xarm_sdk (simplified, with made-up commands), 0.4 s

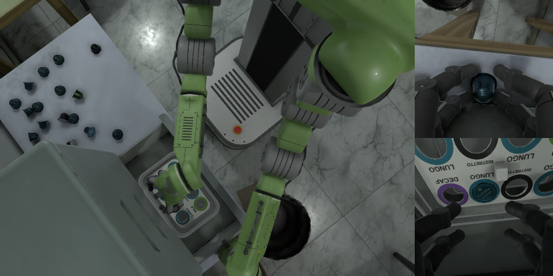R 528 154 90, 41 -3 -91, 13 99 3, 49, tips 18 -33 147, 18 32 147, -18 32 146, -18 -32 147. L 464 406 5, 1 -15 -99, 100 6 0, 16, tips 19 18 147, 18 -15 147, -18 -18 147, -18 18 147. Base. Camera 371 177 1230, -5 -6 -100, -78 63 0
right.set_servo_cartesian([528.0, 154.2, 90.3, 178.1, 24.4, 171.6])
right.set_gripper_position(332)
right.move_thumb(18.4, -32.9, 146.5)
right.move_index(18.4, 32.3, 147.0)
right.move_middle(-18.4, 32.4, 146.4)
right.move_ring(-18.4, -32.1, 146.5)
left.set_servo_cartesian([464.1, 406.1, 4.9, -180.0, 8.6, 93.6])
left.set_gripper_position(109)
left.move_thumb(18.5, 17.6, 146.6)
left.move_index(18.4, -14.5, 146.6)
left.move_middle(-18.4, -18.3, 147.2)
left.move_ring(-18.4, 18.1, 147.0)
base.move(0.0, 0.0, 0.0)

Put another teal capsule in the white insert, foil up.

right.set_servo_cartesian([510.2, 147.1, 138.2, 173.0, 31.9, 179.6])
right.set_gripper_position(365)
right.move_thumb(18.4, -35.2, 146.5)
right.move_index(18.4, 35.0, 147.0)
right.move_middle(-18.4, 34.4, 146.4)
right.move_ring(-18.4, -35.1, 146.5)
left.set_servo_cartesian([463.8, 406.0, 5.1, -180.0, 8.6, 93.7])
left.set_gripper_position(54)
left.move_thumb(18.5, 16.2, 144.8)
left.move_index(18.4, -7.6, 144.3)
left.move_middle(-18.4, -6.7, 143.8)
left.move_ring(-18.4, 7.6, 143.7)
base.move(-0.1, -0.1, 0.0)
